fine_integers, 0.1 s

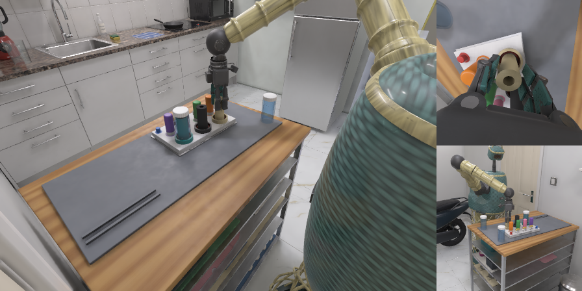R 668 -309 117, 0 0 -100, -77 63 0, 48. Base. Camera 168 403 546, 47 -65 -60, -82 -57 -2
66830,-30949,11698,-13468,28380,-28,4772,0,0,0

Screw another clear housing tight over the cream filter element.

66898,-30916,11860,-13472,28380,-37,4775,-5,0,-3
